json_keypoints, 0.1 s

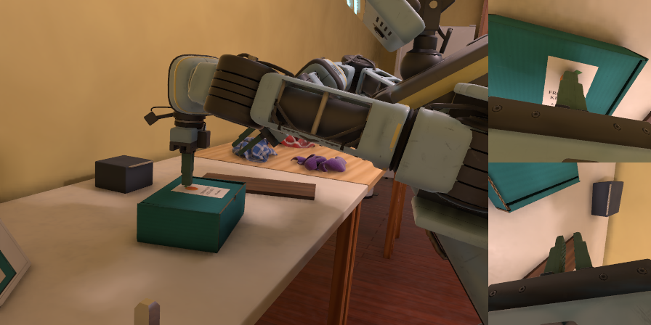R 533 -211 937, 71 -4 -70, 70 8 71, 14. L 600 -44 880, 1 0 -100, 10 -99 0, 0. Base. Camera 197 850 1135, 28 -94 -21, -95 -30 6
{"right": {"points": [447.5, -205.9, 1021.1, 521.3, -212.1, 925.2, 545.1, -209.5, 949.4]}, "left": {"points": [599.0, -43.6, 999.8, 600.6, -54.0, 879.8, 598.6, -34.1, 879.7]}, "base": [0.0, 0.0, 0.000]}

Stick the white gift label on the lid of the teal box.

{"right": {"points": [446.8, -205.7, 1021.5, 520.6, -211.9, 925.6, 544.4, -209.3, 949.9]}, "left": {"points": [570.8, -47.0, 997.7, 572.4, -57.5, 877.8, 570.4, -37.6, 877.7]}, "base": [-0.1, 0.0, 0.000]}
